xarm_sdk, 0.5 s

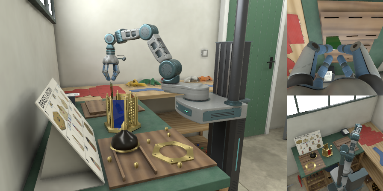R 499 -388 180, 5 11 -99, 65 75 12, 25, tips 0 -22 157, 22 0 157, 0 22 157, -23 0 158. Base. Camera 693 1013 394, -28 -93 -24, -96 30 -1
arm.set_servo_cartesian([499.3, -388.1, 179.6, 173.2, -1.7, 139.2])
arm.set_gripper_position(135)
arm.move_thumb(0.0, -22.5, 157.3)
arm.move_index(22.4, 0.0, 157.3)
arm.move_middle(0.0, 22.0, 157.4)
arm.move_ring(-22.8, 0.0, 157.6)
base.move(0.0, 0.0, 0.0)

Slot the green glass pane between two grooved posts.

arm.set_servo_cartesian([499.4, -387.4, 150.6, 173.2, -1.7, 139.3])
arm.set_gripper_position(137)
arm.move_thumb(0.0, -22.7, 157.4)
arm.move_index(22.8, 0.0, 157.7)
arm.move_middle(0.0, 22.3, 157.5)
arm.move_ring(-22.9, 0.0, 157.6)
